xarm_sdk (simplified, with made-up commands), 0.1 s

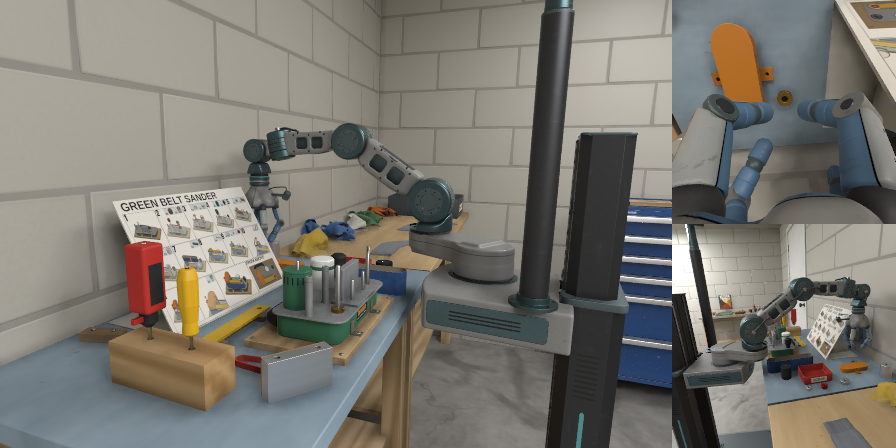R 710 1 106, -1 0 -100, 70 71 0, 102, tips 0 -29 158, 33 0 158, 0 93 158, -32 0 158. Base. Camera -93 1059 370, 45 -88 -17, -89 -46 1
arm.set_servo_cartesian([709.6, 1.4, 105.6, -179.7, -0.2, 135.4])
arm.set_gripper_position(542)
arm.move_thumb(0.0, -28.6, 157.8)
arm.move_index(32.6, 0.0, 157.9)
arm.move_middle(0.0, 92.6, 157.5)
arm.move_ring(-32.0, 0.0, 157.8)
base.move(0.0, 0.0, 0.0)

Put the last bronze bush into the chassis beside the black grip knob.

arm.set_servo_cartesian([709.9, 2.1, 92.4, -180.0, -0.1, 135.5])
arm.set_gripper_position(528)
arm.move_thumb(0.0, -26.1, 157.3)
arm.move_index(27.6, 0.0, 157.8)
arm.move_middle(0.0, 92.9, 157.4)
arm.move_ring(-27.0, 0.0, 157.7)
